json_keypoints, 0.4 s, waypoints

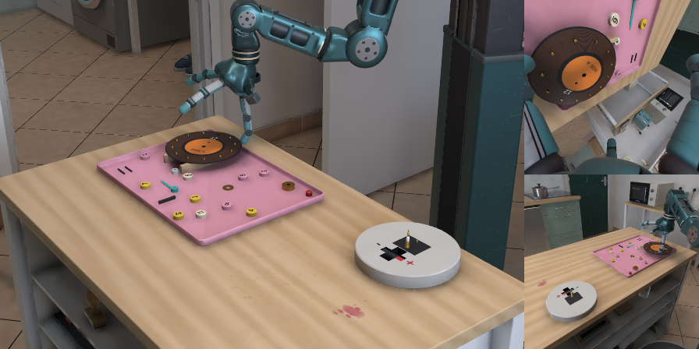R 510 -43 113, 66 -7 -74, 73 -16 67, 148, tips 0 -109 135, 94 54 138, -94 54 137. Base. Camera 684 1746 860, -15 -88 -45, -98 18 -2
{"arm": {"points": [430.4, -34.4, 202.6, 448.9, -29.4, 57.5, 571.1, -57.0, 169.1], "thumb": [0.0, -108.5, 135.0], "index": [94.0, 54.3, 137.6], "middle": [-94.2, 54.4, 137.5]}, "base": [0.0, 0.0, 0.000]}

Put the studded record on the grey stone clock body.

{"arm": {"points": [456.5, -42.9, 205.0, 466.3, 15.6, 71.1, 556.4, -115.0, 125.8], "thumb": [0.0, -108.6, 135.2], "index": [94.7, 54.6, 137.0], "middle": [-94.9, 54.7, 136.9]}}
